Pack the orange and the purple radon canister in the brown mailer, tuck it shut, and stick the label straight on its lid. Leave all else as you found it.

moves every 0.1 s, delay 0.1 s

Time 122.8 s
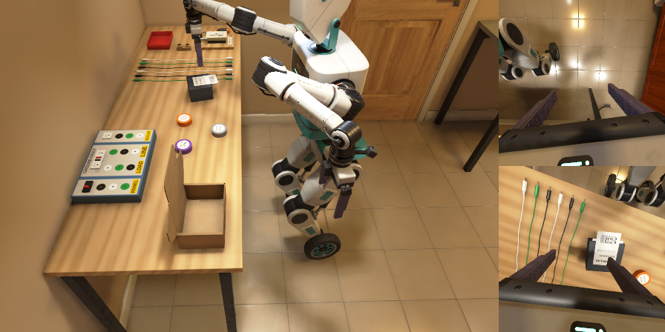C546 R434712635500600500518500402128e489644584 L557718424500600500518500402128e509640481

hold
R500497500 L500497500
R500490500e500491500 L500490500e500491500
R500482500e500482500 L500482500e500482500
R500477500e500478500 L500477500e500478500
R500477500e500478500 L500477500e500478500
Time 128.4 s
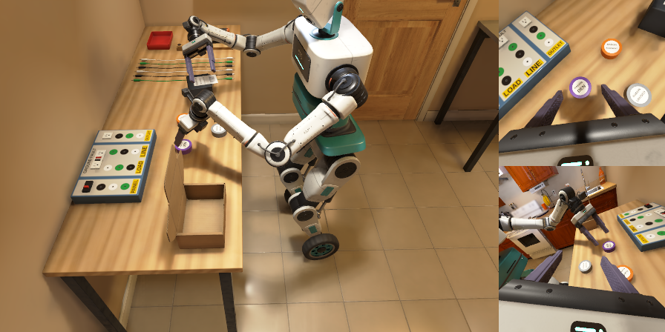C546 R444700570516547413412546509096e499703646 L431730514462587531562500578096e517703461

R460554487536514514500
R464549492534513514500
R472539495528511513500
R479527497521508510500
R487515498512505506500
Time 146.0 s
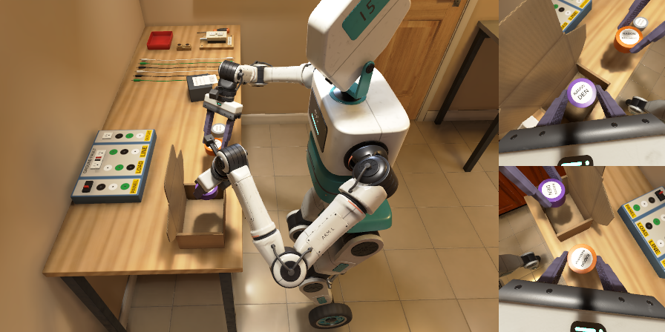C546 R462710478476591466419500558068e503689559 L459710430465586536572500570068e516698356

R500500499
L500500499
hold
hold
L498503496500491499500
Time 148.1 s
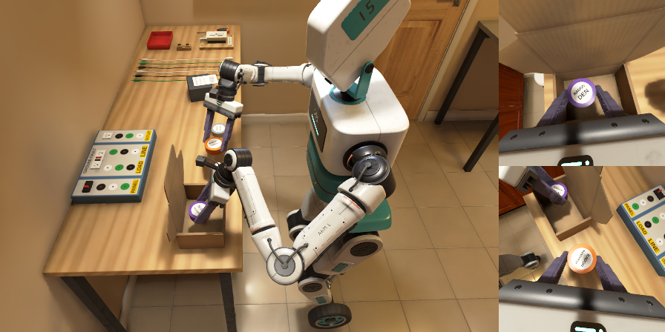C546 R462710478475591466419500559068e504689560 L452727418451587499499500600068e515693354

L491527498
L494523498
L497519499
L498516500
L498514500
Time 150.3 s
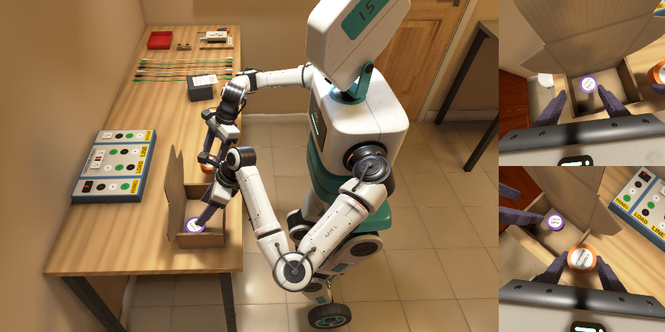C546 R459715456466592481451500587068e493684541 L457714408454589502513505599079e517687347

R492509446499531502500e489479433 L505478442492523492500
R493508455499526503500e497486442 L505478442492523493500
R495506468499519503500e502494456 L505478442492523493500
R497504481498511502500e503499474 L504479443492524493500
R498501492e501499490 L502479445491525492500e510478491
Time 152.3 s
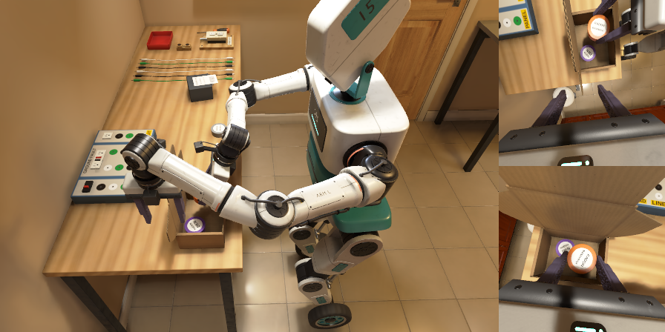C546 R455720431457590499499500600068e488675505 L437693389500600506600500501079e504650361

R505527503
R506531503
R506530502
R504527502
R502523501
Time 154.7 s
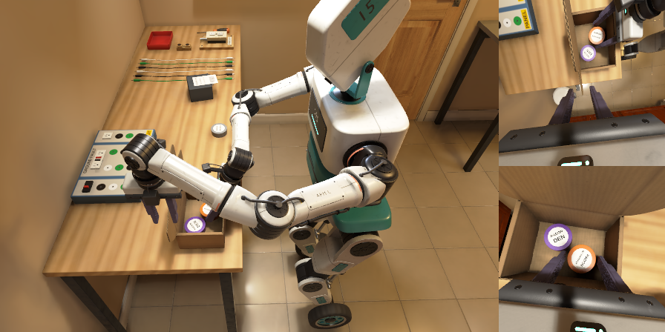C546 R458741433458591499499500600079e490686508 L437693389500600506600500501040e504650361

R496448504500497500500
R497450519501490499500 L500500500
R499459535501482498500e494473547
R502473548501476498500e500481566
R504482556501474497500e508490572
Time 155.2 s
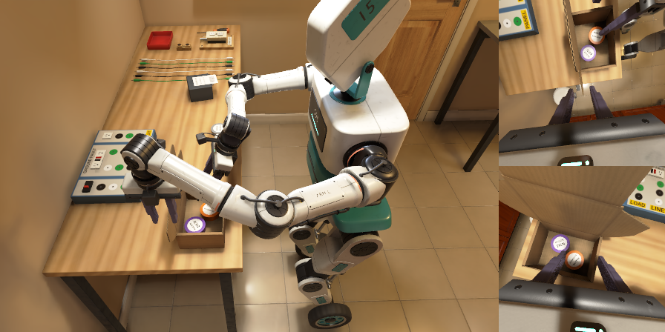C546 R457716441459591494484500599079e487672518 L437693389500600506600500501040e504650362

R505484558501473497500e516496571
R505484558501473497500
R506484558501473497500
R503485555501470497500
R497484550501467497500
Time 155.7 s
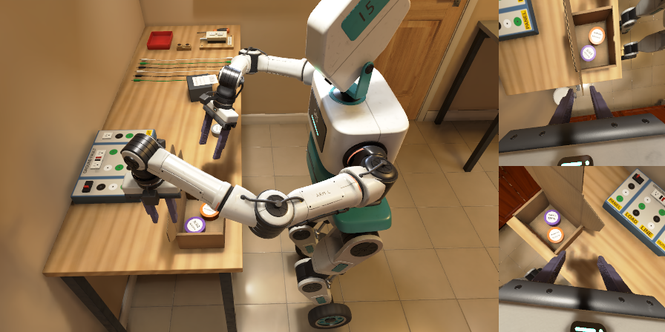C546 R459706472471593477438500578079e496669556 L437693389500600506600500501040e504650362

R484487531499465498500
R469491500497464500500
R460496477497466502500
R459498466496472503500
R466500467496479503500
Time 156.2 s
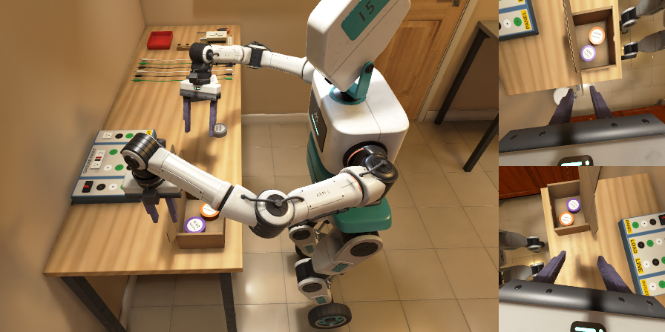C546 R448699481493592461403503524079e498669558 L437693389500600506600500501040e504650362

R475500474498485503500
R484501484499491503500
R493501493
hold
hold
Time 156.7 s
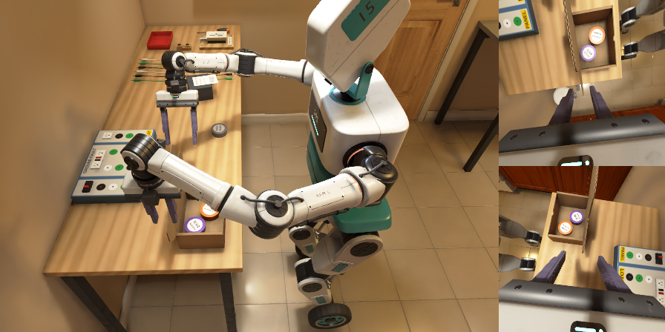C546 R436699470501590456400501499079e490667543 L437693389500600506600500501040e504650362

hold
R499509495500500500460 L500508500500500500496
R499518491500499500460 L500516501
R499523488500499500460 L500521500
R499524488 L500522500500499500500
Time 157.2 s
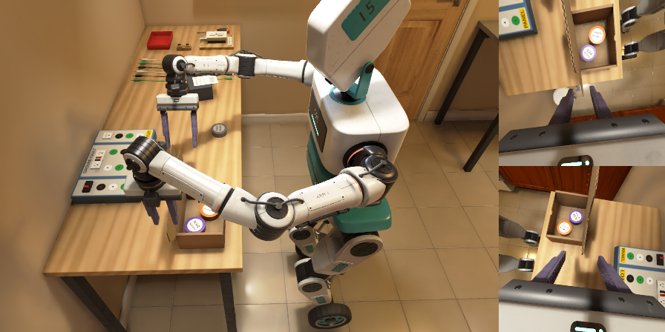C546 R436703468500590456400500499079e490668542 L437697389500600506600500501040e504652361

R499522489500500500465 L501520501
R500518491 L500515501
R500510495 L500509500
hold
hold
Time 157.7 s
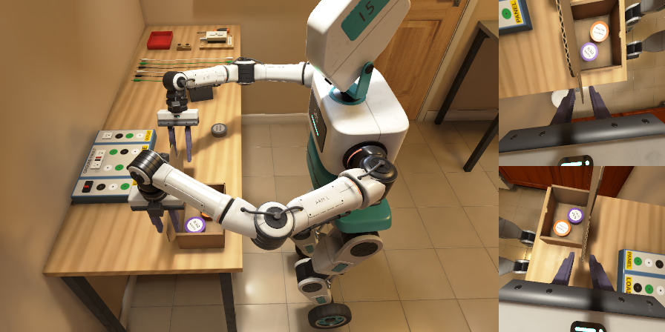C546 R436713463501590456400500498036e490673539 L437706389500600506600500502036e505657359

hold
hold
hold
R500500500500500500464 L500499500500500500464
hold
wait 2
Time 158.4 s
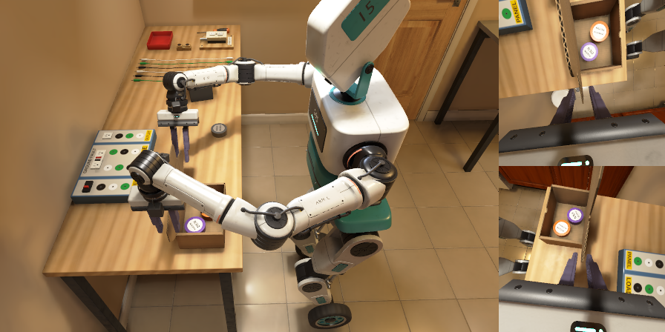C546 R436713463501590456400500498011e490673539 L437706389500600506600500502036e505657359

hold
hold
hold
hold
R503500500500504500500 L502500500500496500500
R507500500500512500500 L505500501500489500500
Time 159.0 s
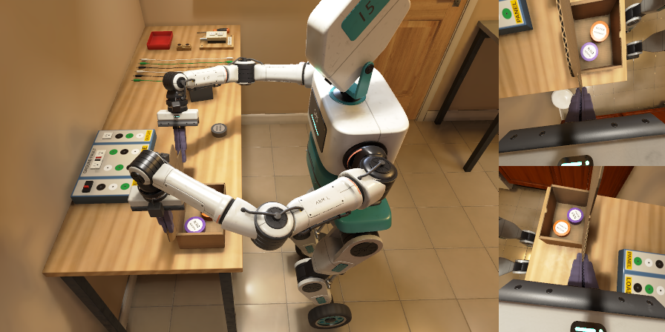C546 R436713463501590456400500498002e490673539 L437706389500600506600500502002e505657359

R511500498500521500500 L509500502500479500500
R515500496500530500500 L512500504500470500500
R518500493500535500500 L514500506500465499500
R518500491500536499500 L514500508500463499500
R516500488500536499500 L513500509500463499500
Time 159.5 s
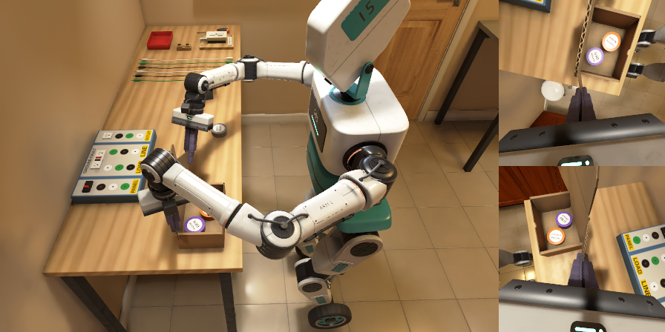C546 R442713461481590460409499542002e494675549 L442706391497600505590501544002e508658353

R515500485500536499500 L512500511500463499500
R513500484500537499500 L510500512500463499500
R510500482500536499500 L508500514500463499500
R507500481500536500500 L506500514500463500500
R505501480500536501500 L505501515500463501500
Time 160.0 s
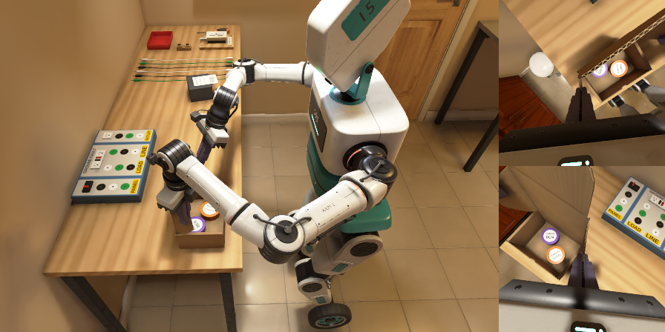C546 R450713454460590482458500591002e489673538 L448706397495600502540500592002e509659352

R505502483499531504500e494491458 L505502514501468503500
R506505487499523508500e497485472 L507504510502477508500
R506508492499514513500e498485485 L510507506501486512500
R507510497499506515500e499492493 L511509502501494515500e517507479
R506510500500500516500 L511510500500499516500
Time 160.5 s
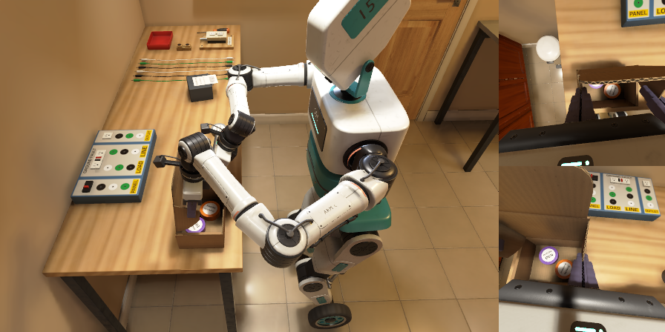C546 R453715446445583503508501600002e486667519 L451707403481598499490499599002e511660348

R505511501501498516500 L510511499500501516500
R506512501501497516500e499485492 L511512498499503516500
R505511502502496516500e499478489 L510512497498505516500
R504510503503495514500e500484489 L508511498497505514500
R503509503503495511500e501487487 L506510498497505510500
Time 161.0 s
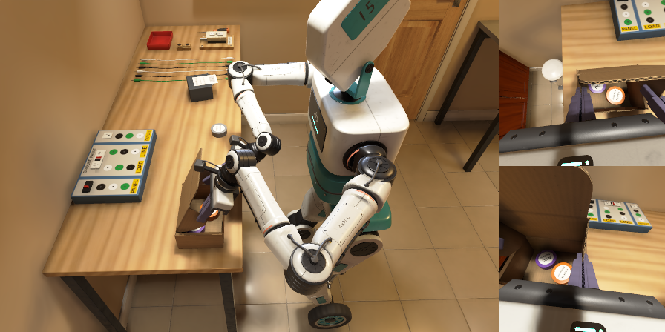C546 R456721447421561501503503600002e486663516 L457713402450587499494498600002e524664336

R501505502503496507500e501488490 L504506498498505506500
R501501501
R500500501
L500501501
L500501501500500500500
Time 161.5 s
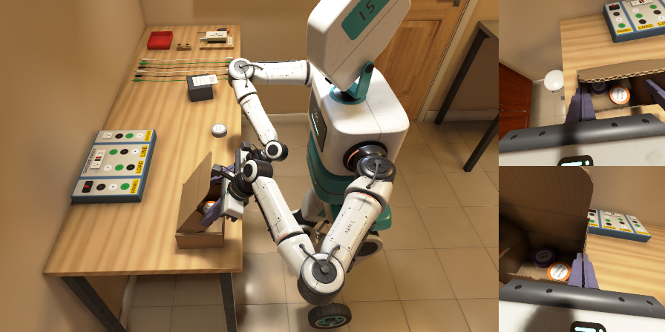C546 R457724448414552498497499600002e487659512 L459716401441581499500501600002e528667333

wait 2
L500500500500500500540
L500500500500500500540
L500500500500500500540
L500500500500500500540
L500500500500500500534
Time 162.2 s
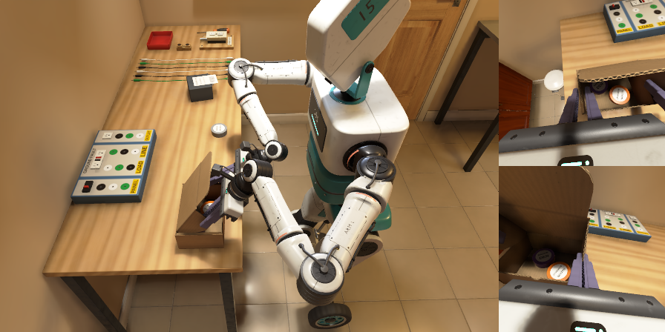C546 R457724448414552498497499600002e487659512 L459716401441581499500501600027e528667333

hold
hold
hold
hold
hold
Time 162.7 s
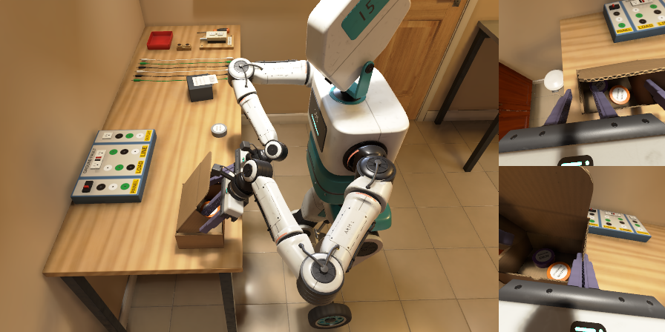C546 R457724448415552498497499600002e487659512 L459716402441581499500501600050e528667333

L504495500
L511486500
L515476497499502499500
L517468493497506497500
L514463484492513494500
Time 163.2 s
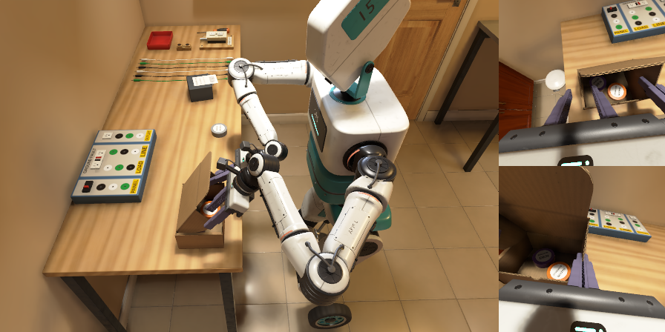C546 R457724448415552498497499600002e487659512 L464708401442581500502502600050e530664332

L509460471486522491500
L500460470483530488500
L490464480483535487500
L480470494484537486500
L473475505485539486500e463478529
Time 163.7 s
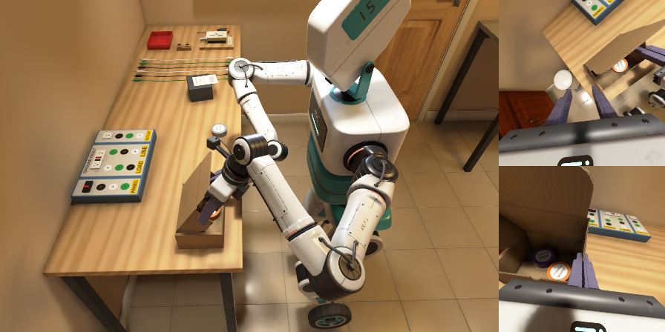C546 R457724448414552498497499600002e487659512 L464687389460591502553521582050e534655330

L470481513487540486500
R500500500 L471486520488539487500e462473543
L478497530490534489500e470471543
L487509540493527492500e475483539
L495517543496520494500
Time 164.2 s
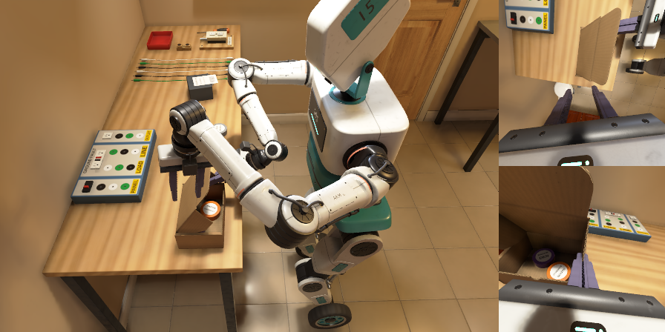C546 R457724448414552498497499600002e487659512 L451681401486599501596513524050e513641351

L498518539498516495500
L503516528499511497500
L510514515500505498500
L513513505500502499500
L513514500500501499500
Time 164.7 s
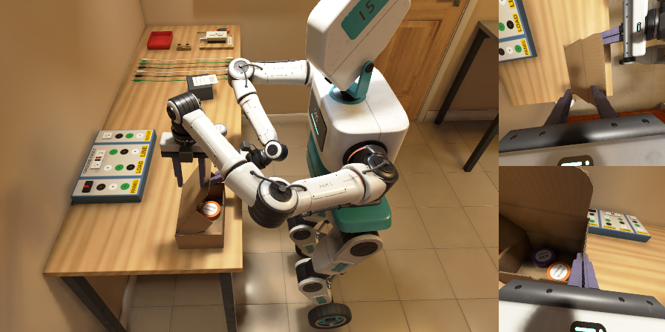C546 R457724448414552498497499600002e487659512 L452689416494600500600506502050e505642363

L512516500501500498500
L512518500501499497500
L511519500
L510519500500500498500
L506519499500500497500
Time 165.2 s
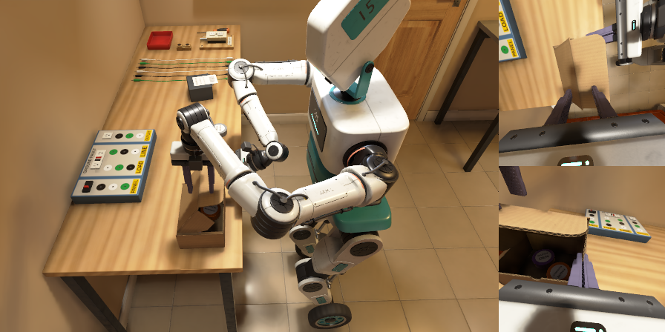C546 R457724448414550498497499600002e487659512 L458697416497600500600503501050e506646359

L500520499
L495520499499500497500
L492518499
L492513499500500499500
L495507499
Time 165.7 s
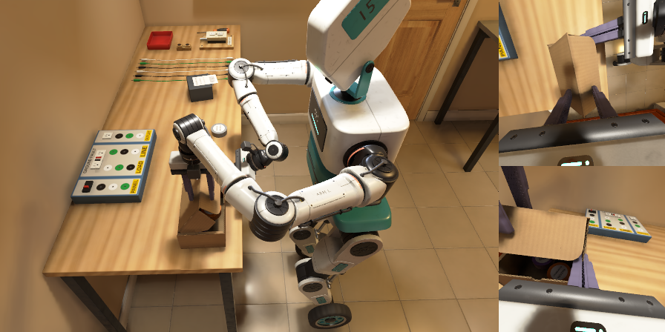C546 R457724448414551497497500600002e487659512 L457705416502600500600498501050e505650360

hold
L499503499
hold
L499503499500500500490
L499503499500500500490
L499502499500499500490
hold
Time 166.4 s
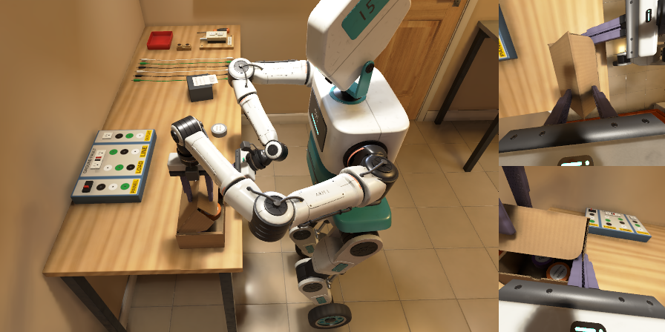C546 R457724448414552498497499600002e487659512 L456706416502600500600498501050e504651361

L501503499500500500490
hold
hold
hold
hold
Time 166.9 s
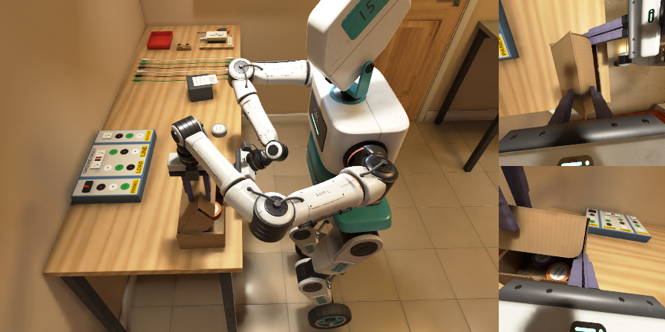C546 R457724448414551497497500600002e487659512 L455706416500600501600500502035e504651360

hold
hold
L502502499499501498496
L502502499499501498509
hold
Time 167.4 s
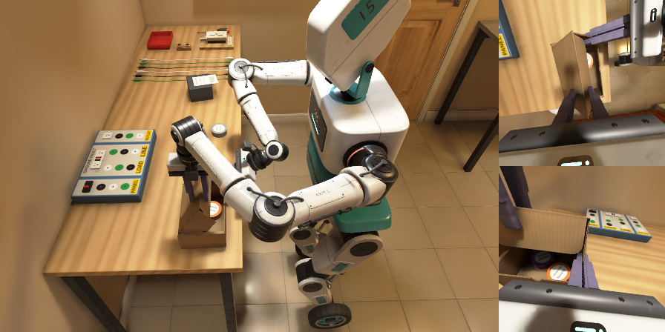C546 R457724448414551497497500600002e487659512 L455706416501600500600499502031e504651360

hold
hold
R500500500500500500500 L500500500500500500500
hold
hold
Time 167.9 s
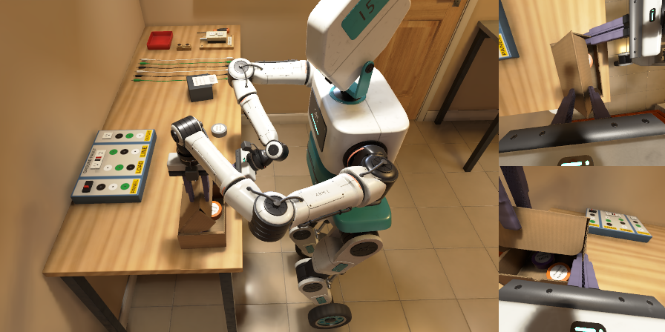C546 R457724448414551497496500600002e487659512 L456706416501600500600499502034e504651360

hold
hold
R500500500500500500512
hold
hold
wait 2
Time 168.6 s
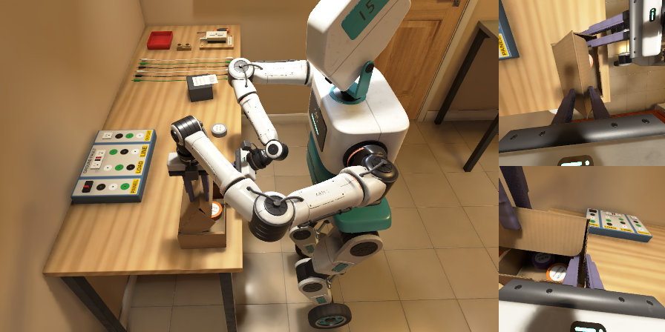C546 R457724448414551497496500600014e487659513 L456706416501600500600499502033e504651360

R507496500e501492495
R517490500e503483487
R525485500501501500500e505475481
R528483501501501499500e507470481
R521486516501501492500e506465509 L504505499500500504500
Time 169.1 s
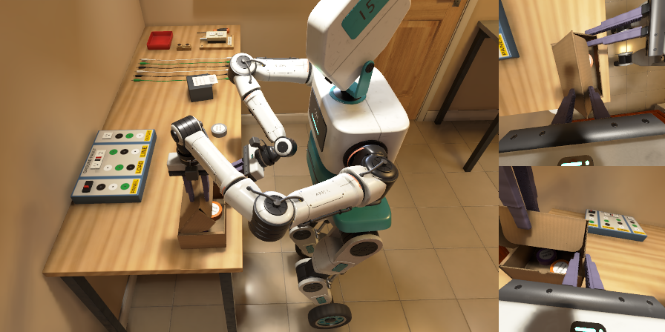C546 R465719448414551498497499600014e488652508 L456706416501600500600499502033e504651360

R510490536501501482500e504468552 L508510499500501510500
R499491548500500478500e508478581 L510515499499501514500
R492490552500500478500e515491591 L511517499499500515500
R486489553500500481500e523500586 L510518498500500515500
R481488552500500485500e529502574 L509518498500501516500
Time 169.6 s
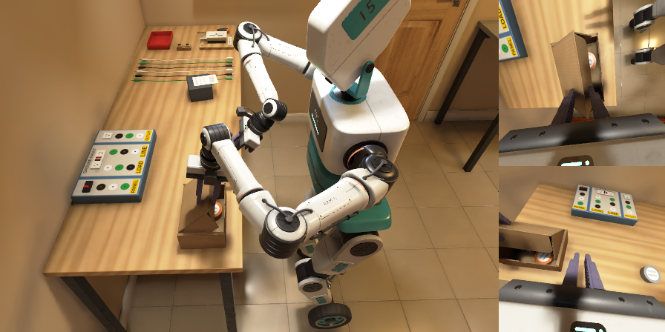C546 R467712470436576499497499600014e492639536 L460711416478598499598522501033e510653352

R480487549500500488500e531503558 L508518499500500517500
R482488545500500489500e529504544 L508518499500500517500
R486491535501500491500e521503529 L507517499500500515500
R490493524501500494500e513502516 L505515500500500513500
R494496513e507500508 L503510500500500508500
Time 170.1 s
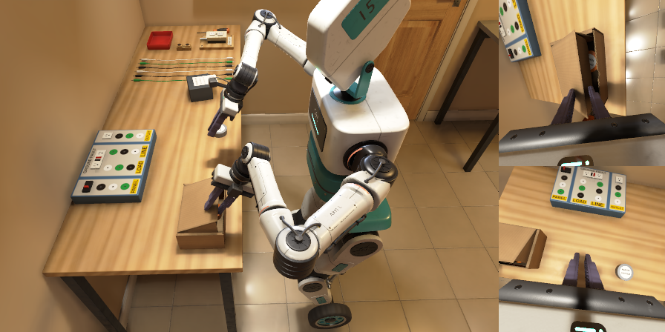C546 R458706493453588498496500600014e507641566 L464720416448585499585552501034e516658343

R498499505
R499500501500501500500
hold
R500500501501500500526 L501501500500500499522
R501501509503497501500 L502501500500500493500
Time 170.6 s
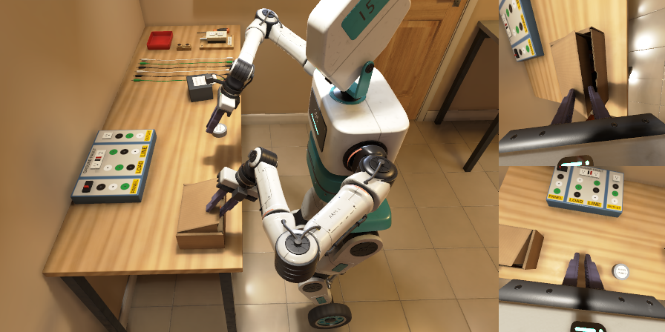C546 R457706495454589499497500600014e509641568 L465721416444583499583556501034e517660343

R501502521505493502500 L505501500500500486500
R502503536507489504500 L505500500500500482500
R503504548509485505500 L504500501500500481500
R504505556511482506500 L504502501500500480500
R503504559513481506500 L504506501500500480500
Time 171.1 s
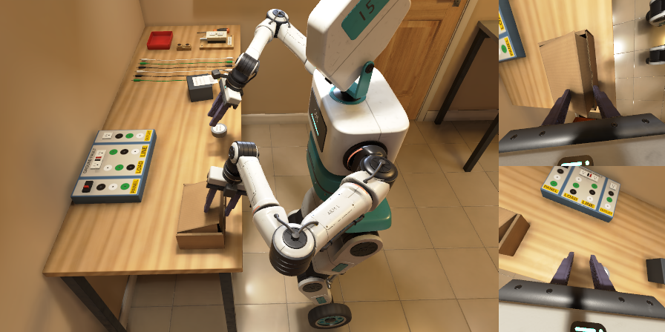C546 R458707513448586500478487597040e520646580 L467722416470595499595530501056e514658345

R503504560513480506500 L503510500500500482500
R504505559513480507500 L502513500500500484500
R504505560513481507500 L501513500500500488500
R503504560514481506500 L501511500500500493500
R504504559514480506500e557529499 L500509499
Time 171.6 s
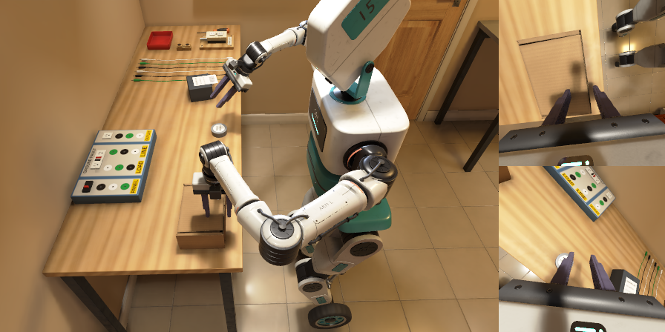C546 R459709546438578498449461576040e555663595 L468727416499600500600501501056e509660352

R505505559513480506500e551529494 L500508499
R504504559513480507500
R504505559513480507500 L500503499500500499500
R504505558514481506500e523512493 L500498498
R504504558514481507500e513512494 L500491497
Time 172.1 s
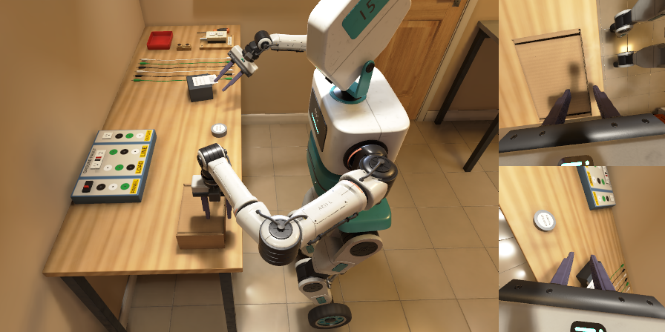C546 R462712579430571491433439542040e581676593 L468728416500600501600500501056e509661352

R504503558514481507500e506511496 L499478496
R504504559515481508500e498507499 L498466493
R504505556515483507500e492506501 L493466480
R504504551514485507500e489504502 L485473464
R503502540512488506500e489503502 L480483453
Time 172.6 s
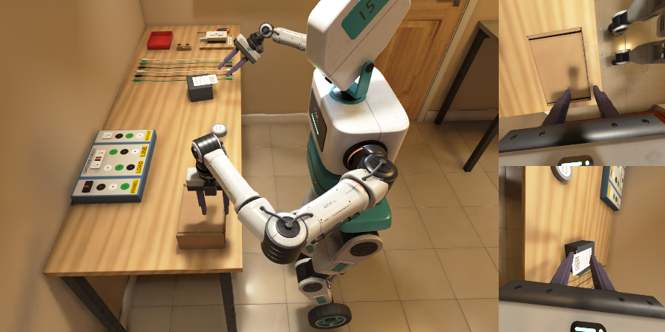C546 R464714610425564483435424501040e583681591 L466714409500600500600500501056e511656350

R502502529509492505500 L477491448
R501502516505496502500 L477495449499500500500
L478496452
L483497462
R500500500501501500500 L488498473
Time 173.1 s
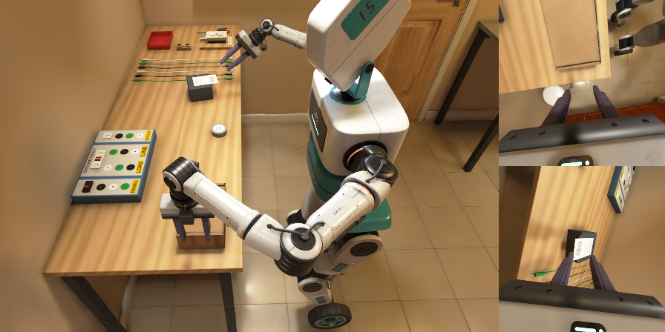C546 R464715621423561482440421486040e579682592 L455710382501600500600499501056e517655343

L493499486
Le502496499
hold
hold
hold
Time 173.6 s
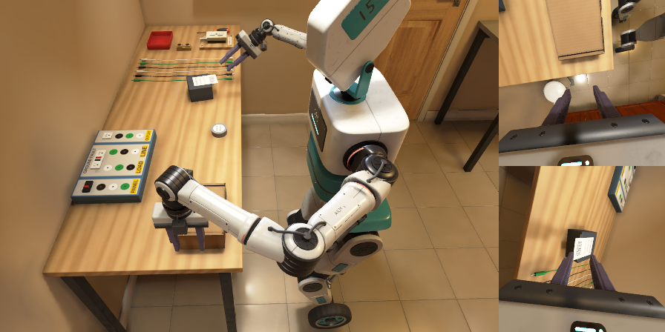C546 R464715621423561483440421486040e579681592 L452709377500600500600500501056e518654342

L500500500
R499504500
R495513499
R492522499500499500500
R489528499
R487527498
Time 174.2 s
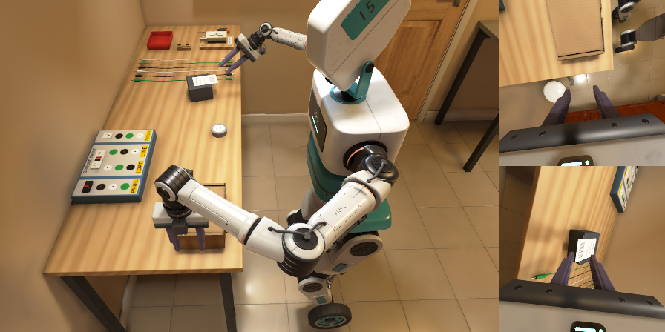C546 R462720620423562482440421486040e578681592 L452709377500600500600500501056e518654342

R485519497e487501502
R483510496
R482504496
R483500496
R485497497
